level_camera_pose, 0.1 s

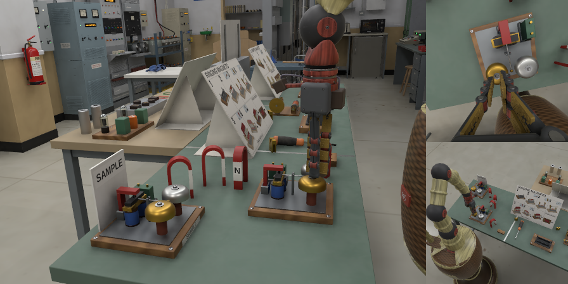R 201 294 719, 0 100 0, 47 0 88, 13. Base. Camera 400, -1 31 95, 100 5 0
R550573430500600500547500588013 B500500500

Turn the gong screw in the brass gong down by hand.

R551574430500600500528500596013
